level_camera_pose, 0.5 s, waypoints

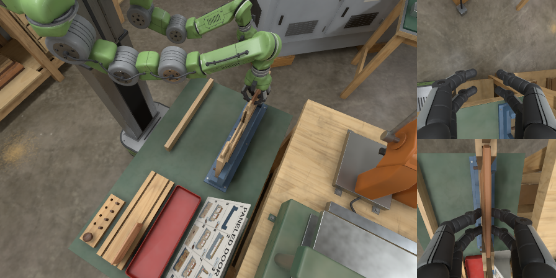R 194 719 522, 7 100 -3, 88 -8 -47, 9, tips 19 -13 145, 18 12 145, -18 12 145, -18 -13 146. L 225 803 886, 35 93 10, 82 -25 -51, 34, tips 18 25 147, 18 -25 146, -18 -25 146, -18 25 146. Base. Camera 972, 1 91 42, 100 -1 0
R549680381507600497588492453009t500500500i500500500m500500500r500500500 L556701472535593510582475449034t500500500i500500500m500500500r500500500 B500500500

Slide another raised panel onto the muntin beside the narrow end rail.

R549679380507600497588492453016t500496501i500504501m500504501r500496501 Lm500499500r500499499
